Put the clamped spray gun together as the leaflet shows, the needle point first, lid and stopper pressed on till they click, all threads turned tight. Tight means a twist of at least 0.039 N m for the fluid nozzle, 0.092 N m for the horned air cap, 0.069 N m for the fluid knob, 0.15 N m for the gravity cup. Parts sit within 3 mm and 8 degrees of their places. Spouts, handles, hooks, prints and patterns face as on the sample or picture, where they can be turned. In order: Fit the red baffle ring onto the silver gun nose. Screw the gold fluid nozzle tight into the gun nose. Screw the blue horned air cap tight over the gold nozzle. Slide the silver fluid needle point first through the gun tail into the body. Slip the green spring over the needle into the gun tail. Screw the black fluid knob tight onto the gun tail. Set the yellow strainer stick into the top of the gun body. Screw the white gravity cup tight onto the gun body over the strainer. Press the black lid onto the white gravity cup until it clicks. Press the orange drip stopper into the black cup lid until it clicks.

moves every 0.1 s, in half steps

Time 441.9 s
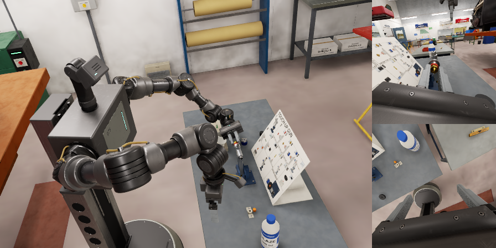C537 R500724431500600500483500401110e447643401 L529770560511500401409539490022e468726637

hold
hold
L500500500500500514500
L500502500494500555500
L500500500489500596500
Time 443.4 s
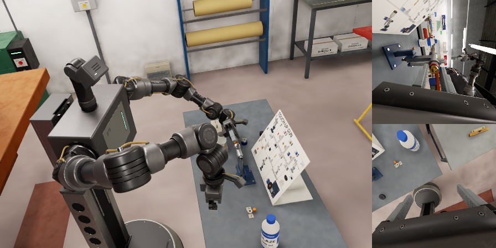C537 R500724431500600500483500401110e447643401 L529770560511500401466406496029e462730641

hold
hold
hold
hold
hold
L500500500500500486494
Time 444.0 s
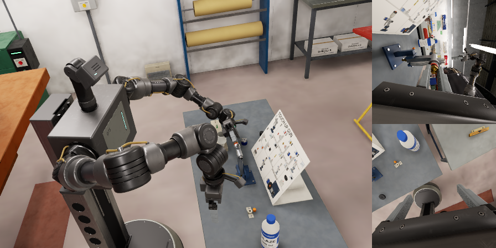C537 R500724431500600500483500401110e447643401 L529770560511500401466406496017e462730641

L500500500506500445500
L500500500510500405500
L500500500513500383500
L500500500512500379500
L500500500513500377500
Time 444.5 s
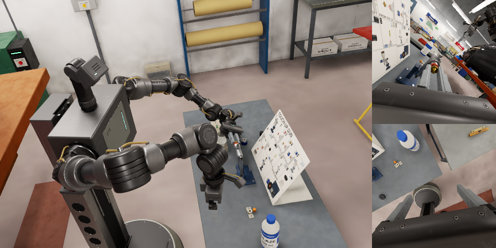C537 R500724431500600500483500401110e447643401 L529770560511500401407464490017e465728640

L500498500513500380500
L500498500513500380500
L500498500512500393500
L500498500508500432500
hold
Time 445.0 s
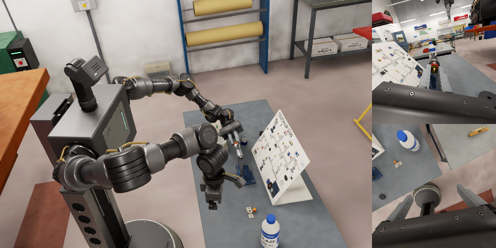C537 R500724431500600500483500401110e447643401 L529770560511500401410543490017e468726637

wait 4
L499498501
hold
hold
L499498501499500499512
hold
hold
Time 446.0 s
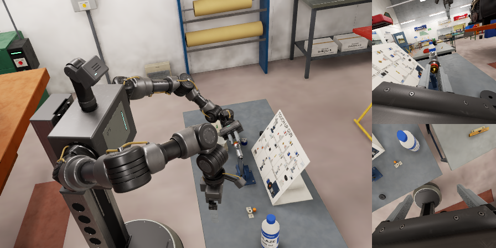C537 R500724431500600500483500401110e447643401 L529770560511500401411544490026e468726637

hold
L497500500498500516500
L499500499494500555500
L500500500489500596500
L499500501488500618500
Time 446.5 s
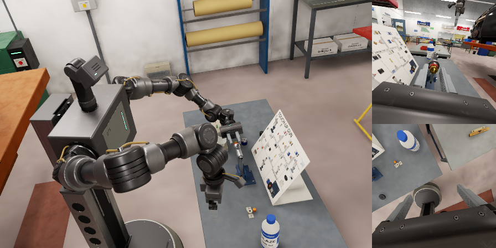C537 R500724431500600500483500401110e447643401 L529770560511500401401501489029e466727639

L499500501488500621500
L500500500487500620500
L500500500487500620500
L500500500487500620500e493506504
L500498500488500607500
